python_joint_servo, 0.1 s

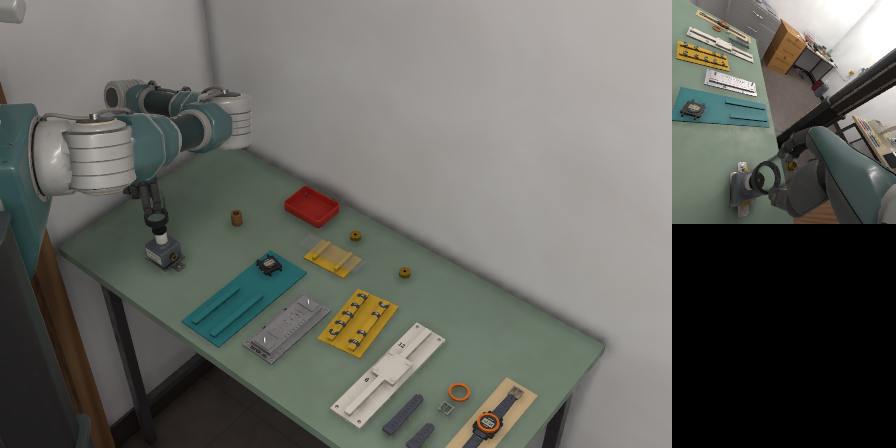R joints 62 32 -85 78 92 -104 -142, 449 -149 972, 0 1 -100, -99 -15 0, 39, tips 15 20 124, 24 75 125, 5 73 125, -10 42 56, -22 42 51. Torso joints 895. Base. Camera -1030 -466 2241, 73 -3 -68, -6 -100 -2
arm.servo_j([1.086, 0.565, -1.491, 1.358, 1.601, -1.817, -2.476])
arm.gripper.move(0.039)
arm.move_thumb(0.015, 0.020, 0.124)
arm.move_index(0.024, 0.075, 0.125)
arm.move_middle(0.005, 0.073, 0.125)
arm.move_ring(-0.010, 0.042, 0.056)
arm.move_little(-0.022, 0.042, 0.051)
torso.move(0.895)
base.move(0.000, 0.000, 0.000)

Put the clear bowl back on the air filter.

arm.servo_j([1.108, 0.538, -1.559, 1.352, 1.562, -1.817, -2.592])
arm.gripper.move(0.024)
arm.move_thumb(0.018, 0.050, 0.115)
arm.move_index(0.022, 0.057, 0.121)
arm.move_middle(0.005, 0.059, 0.120)
arm.move_ring(-0.011, 0.042, 0.056)
arm.move_little(-0.021, 0.041, 0.051)
torso.move(0.896)
